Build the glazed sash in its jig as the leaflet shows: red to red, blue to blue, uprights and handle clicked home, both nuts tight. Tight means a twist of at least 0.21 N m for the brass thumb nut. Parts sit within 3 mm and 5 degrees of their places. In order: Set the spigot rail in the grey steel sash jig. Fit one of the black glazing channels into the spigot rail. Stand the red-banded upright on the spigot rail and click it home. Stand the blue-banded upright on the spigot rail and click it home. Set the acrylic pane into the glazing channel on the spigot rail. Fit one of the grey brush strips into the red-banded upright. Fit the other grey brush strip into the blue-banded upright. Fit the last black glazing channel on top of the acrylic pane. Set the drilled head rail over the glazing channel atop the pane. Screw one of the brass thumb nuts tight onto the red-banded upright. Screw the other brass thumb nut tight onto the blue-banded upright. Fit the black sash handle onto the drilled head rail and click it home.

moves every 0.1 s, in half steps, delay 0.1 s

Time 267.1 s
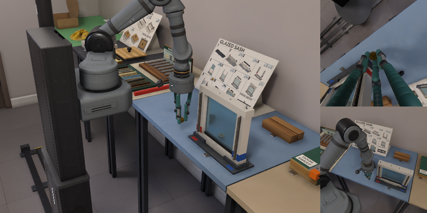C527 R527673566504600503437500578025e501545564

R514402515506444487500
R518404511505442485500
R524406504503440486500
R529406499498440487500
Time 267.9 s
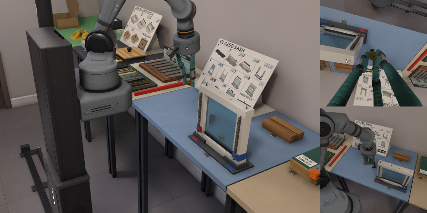C527 R535632568513599511401513504025e477526563

R558452460484446511500
R552476459486450512500
R536500468490460508500
R522512480495472503500
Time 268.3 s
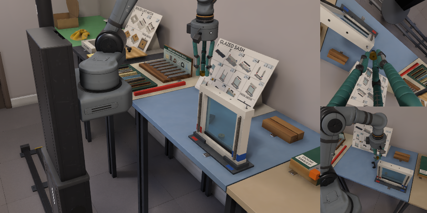C527 R547621560502600502407503464025e489528562

R508510491498484502500
hold
hold
hold
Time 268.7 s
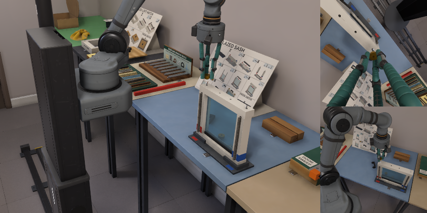C527 R549623557500600500413500451025e494529561

hold
R501502496
R499502492
R500502490
R500502490
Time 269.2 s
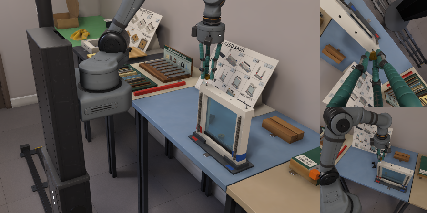C527 R549623556500600500413500451025e494529561

R499504492502500500500
R499506494
R501508496
R500508498
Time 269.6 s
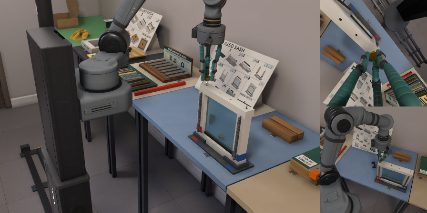C527 R549624555500600501413500451025e494529560

R500508500
R500510502
R500510502
R500500500
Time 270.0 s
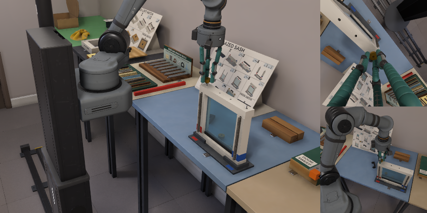C527 R549625554500600501413500451025e495530560

hold
hold
hold
hold
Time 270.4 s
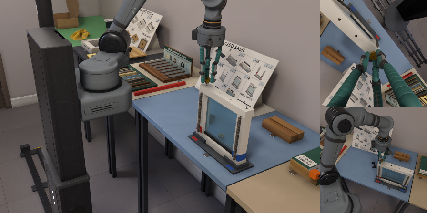C527 R549625554499600501413500451025e495530560

hold
hold
R500498500
R500496500
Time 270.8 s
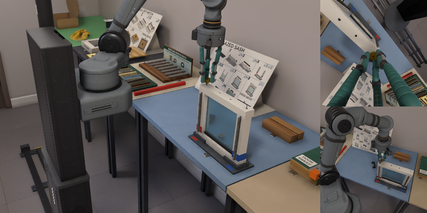C527 R549625554500600501413500451025e495530560

R500494500
R500498502498498500500
R500502502
R498506502
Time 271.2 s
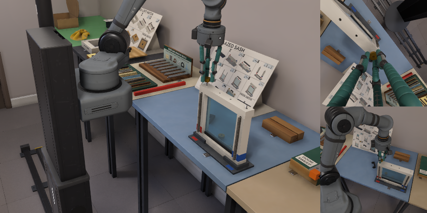C527 R549625555500600500413500451025e494529560

R500508500
R500510498
R500512500
R500510500
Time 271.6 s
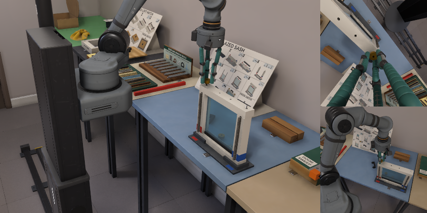C527 R549627555500600500413500451025e495530560

R500510500
R500500500
hold
hold
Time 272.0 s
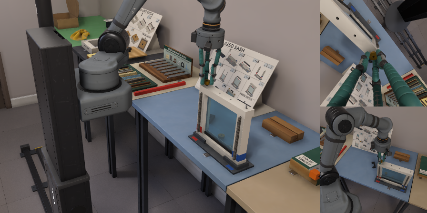C527 R549627555500600500413500451025e495530560

hold
hold
hold
R500500498500508500506
R500500498500546498500
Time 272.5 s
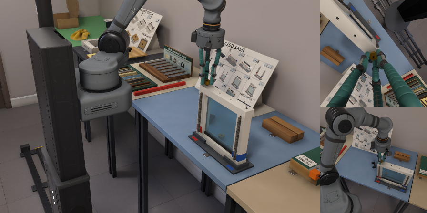C527 R549627555500600500413500451025e495530560

R500500498500588498500
R500500498500606500500
R500500500500610500500
R500500500500610500500
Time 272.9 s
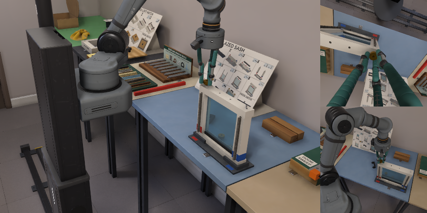C527 R549628555500600500401500513026e495530560

R500500498500610500500
R500500498500610500500
R500500498500610500500
R500500498500610500500e498512502
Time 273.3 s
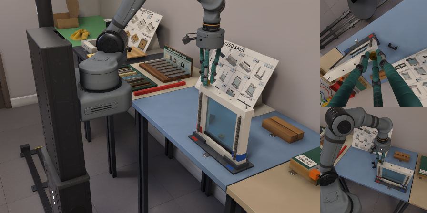C527 R549628555500600500442500582026e495531560

R500500500500610500500
R498500500500610500500
R500500500500610500500
R500500500500610502500
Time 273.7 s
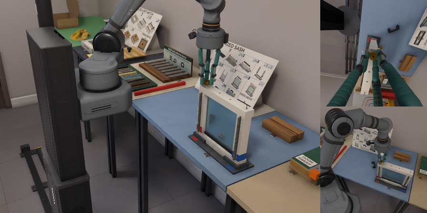C527 R549628555500600500521500598026e494532560

R500500500500610500500
R498500500500610500500
R498500500500612500500
R500500500500612500500
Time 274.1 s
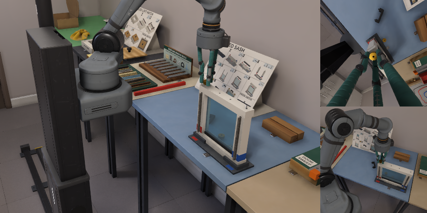C527 R549628554500600500586500551026e494533560

R500500500500610502500
R500500500500610500500
R500500500500610500500e494510499
R498500500500610500500
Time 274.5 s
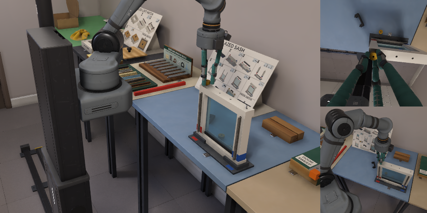C527 R549628554500600500596500471026e494533560

R500500500500610500500
R500500500500610500500
R500500500500610500500
R500500500500610500500
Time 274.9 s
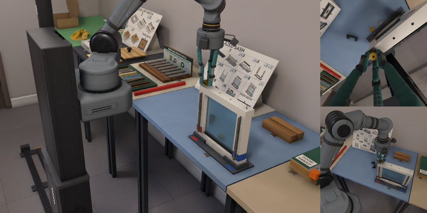C527 R549628554500600500543500410026e493534560

R500500500500602500500
R500500500500564500500
hold
R500500500500504500500
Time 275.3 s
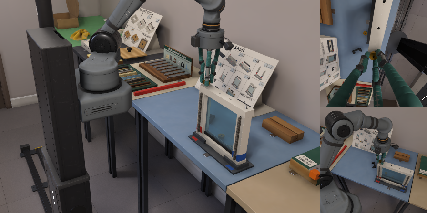C527 R549628554500600500485500401026e493535560

hold
hold
R500500500500454500510
R500500500500408500508e502504498
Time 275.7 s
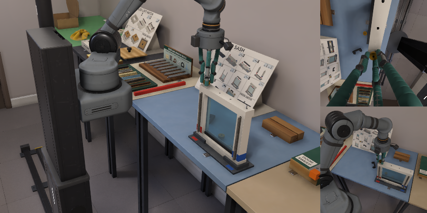C527 R549628554500600500489500401026e493535560

R500502500500392500500
R498500500500390500500
R500500500500388500500
R502500500500388500500
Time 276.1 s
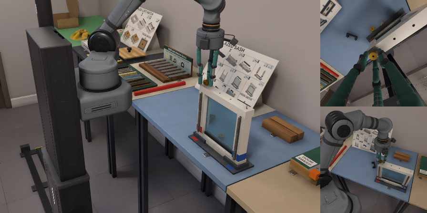C527 R549628554500600500564500424034e493534560

R500500500500390500500
R500500500500390500500
R500500500500390500500
R500500500500390500500e498500500
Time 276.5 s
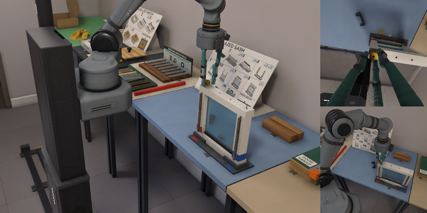C527 R549628554500600500600500496034e494533560

R500500500500390500500
R500500500500390500500
R500500500500390500500
R500500500500388500500
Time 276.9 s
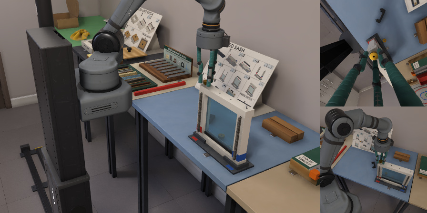C527 R549628555500600500570500571034e494533560

R500500500500388500500
R500500500500390502500
R500500500500390502500e504504501
R500500500502390500500
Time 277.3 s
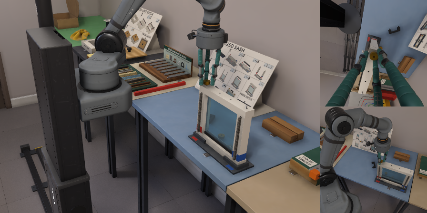C527 R549628554500600499494501600034e494531560

R498500500500390500500
R500500500500390500500
R502500500500390500500
R502500500500390500500
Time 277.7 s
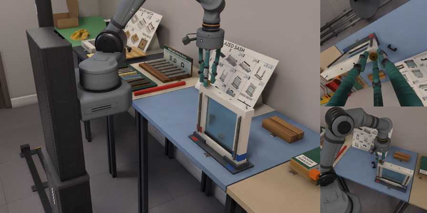C527 R549628555500600500423500563034e494531560

R498500500500388500500
R498500500500404500488
R500500500500482500500
R502500500500566500500e500512502
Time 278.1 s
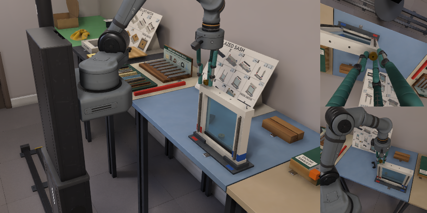C527 R549628555500600500400500498031e495530560

R500500500500604500500
R498500498500612500500
R500500498500612500500
R502500500500612502500
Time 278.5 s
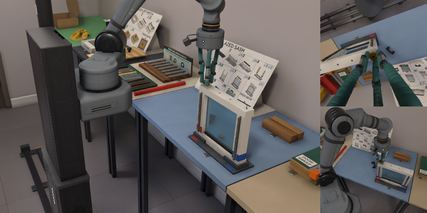C527 R549628555500600500426500567026e494531560

R500500500500610500500
R498500500500610500500
R498500498500612500500
R500500500500612500500
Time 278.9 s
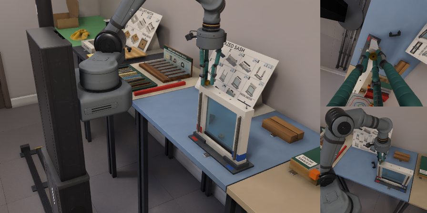C527 R549628555500600500499500600026e494532560

R500500500500610500500
R500500500500610500500e500508502
R500500500500612500500
R498500500500612500500
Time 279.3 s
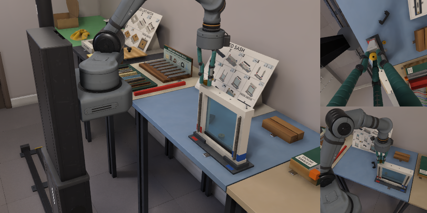C527 R549628555500600500574500568026e494533560

R500500500500610500500
R500500500500610500500
R500500500500612500500
R500500500500612500500e496508499
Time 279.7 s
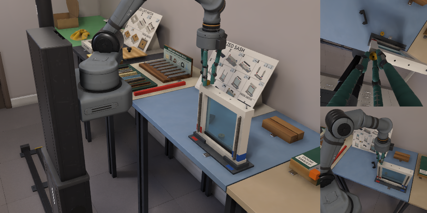C527 R549628554501600500600499491026e494533560

R500500500500612500500
R498500500500610500500
R500500500500610500500
R500502500500612500500
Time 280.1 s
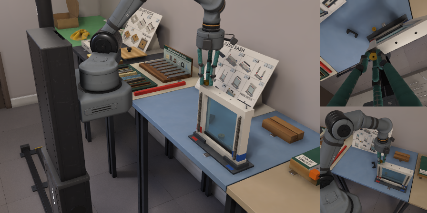C527 R549628554501600500560500420026e493534560

R500502500500612500500
R500502500500604500500
R500500500500564500500
R500500500500522500500
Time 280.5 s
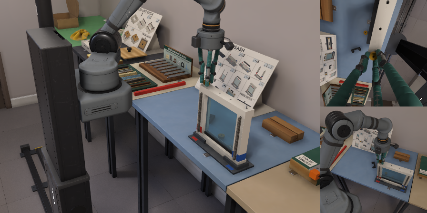C527 R549628554500600500487500401026e493535560

R500500500500504500500
hold
R500500500500492500510
R500500500500454500508e502506498
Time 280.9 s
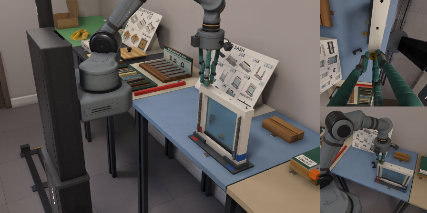C527 R549628554500600500484500401026e493535560

R500500500500412500500
R500500500500392500500
R500502500500390500500
R502502500500390500500
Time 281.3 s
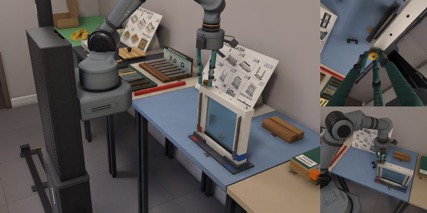C527 R549628554500600500546500411034e493535560

R500500500500390500500
R500498500500390500500
R500500502500388500500e500504500
R500500500500388500500
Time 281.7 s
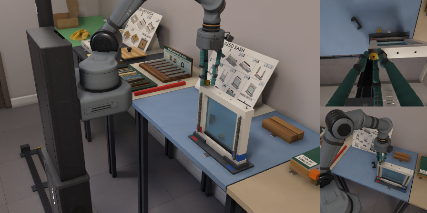C527 R549628554500600500597500474034e494534560

R500500500500390500500
R500500500500390500500
R500500500502390500500
R500500500502390500500
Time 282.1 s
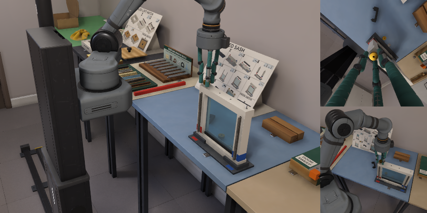C527 R549628555500600500584500554034e494533560

R500500500500390500500
R502500500500388500500
R500500500500388500500
R500500500500390500500
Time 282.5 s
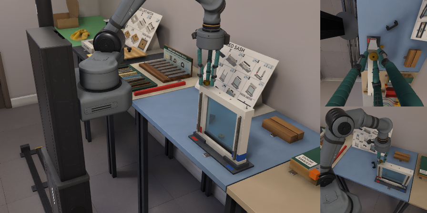C527 R549628555500600500516500599034e495532560

R500500500500390500500e502504500
R500500500500390500500
R500500500500390500500
R500500500500390500500
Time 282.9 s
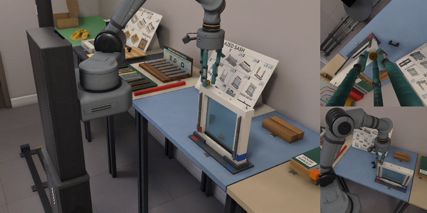C527 R549628555500600500438500579034e495532560

R502500500500390500500
R500500500500388500500
R500500500500404500488
R500500500500482500500
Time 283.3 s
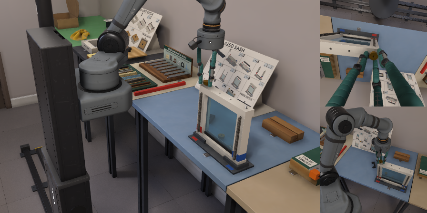C527 R550628555500600500400500508034e495531560

R500500500500566500500
R500500500500604500500
R500500500500612500500e498510502
R500500500500612500500
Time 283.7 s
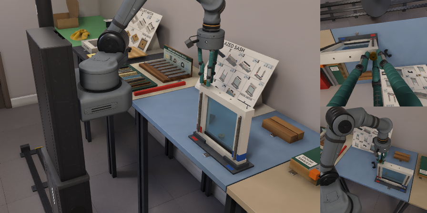C527 R549628555500600500414500551026e495531560

R500500500500612500500
R500500498500610500500
R500500498500610500500
R500500500500612500500
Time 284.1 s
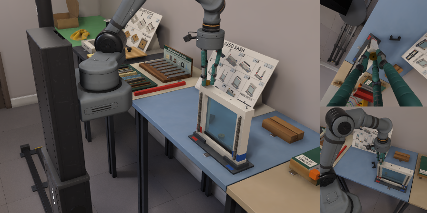C527 R549628555500600500480500598026e494532560

R500500500500612500500
R500500500500612500500
R500500500500610500500
R500500500502610500500e500510500
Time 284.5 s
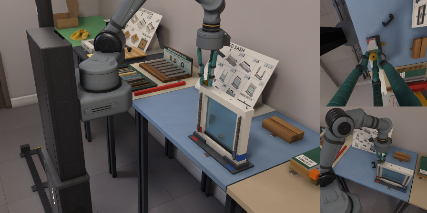C527 R549628555500600500560500580026e494532560

R500500500502612500500
R500500500500612500500
R500500500500610500500
R500500500500610500500
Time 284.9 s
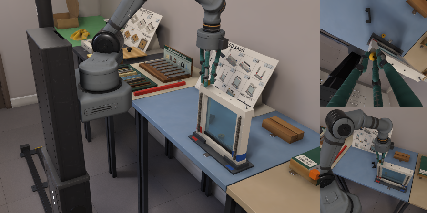C527 R550628555500600500600500510026e494534560

R500500500500612500500
R500500500500612500500
R500500502500612500500e496508499
R500500502500610500500
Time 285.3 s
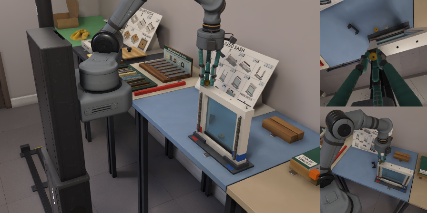C527 R550628554500600500574500433026e494534560

R500500502500610500500
R500500500500612500500
R500500500500604500500
R500500500500564500500
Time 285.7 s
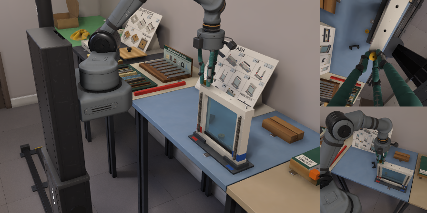C527 R549628555500600499501499400026e494535560

R500500500500524500500
hold
hold
R500500500500452500510
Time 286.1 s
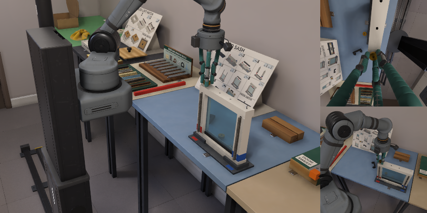C527 R549628555500600499481499402026e494535560

R500500500500406500508
R500500500500390500500e498500500
R502500500500390500500
R500500500500390500500
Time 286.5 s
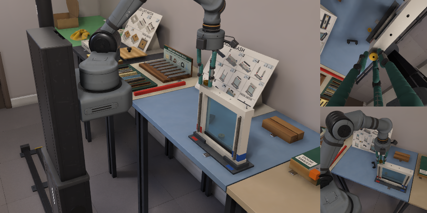C527 R550628555500600500545499411034e493535560

R500500500500390500500
R502500500500390500500
R500500500500390500500
R500500500502388500500
